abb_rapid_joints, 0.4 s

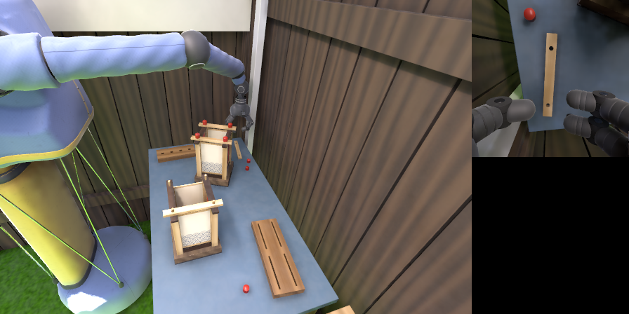R joints 93 -13 -123 54 -64 22 -15, 875 229 920, -1 0 -100, -100 7 1, 32, tips 0 -28 159, 15 27 160, -15 26 160. Torso joints 820. Base. Camera 575 -945 1626, 19 78 -60, 98 -21 5
MoveAbsJ [93.5,-12.6,-123.2,53.7,-63.7,22.4,-15.5], vmax, fine, tool0;
g_MoveTo 32.2;
Set_thumb [0.0,-28.3,159.2];
Set_index [15.2,26.6,160.5];
Set_middle [-15.2,26.2,160.3];
Set_torso [820.0];
Set_base [0.0,0.0,0.0];

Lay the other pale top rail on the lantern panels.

MoveAbsJ [85.0,-13.9,-122.4,46.4,-63.3,16.7,-20.2], vmax, fine, tool0;
g_MoveTo 32.3;
Set_thumb [0.0,-28.5,159.2];
Set_index [15.2,26.7,160.4];
Set_middle [-15.2,26.2,160.2];
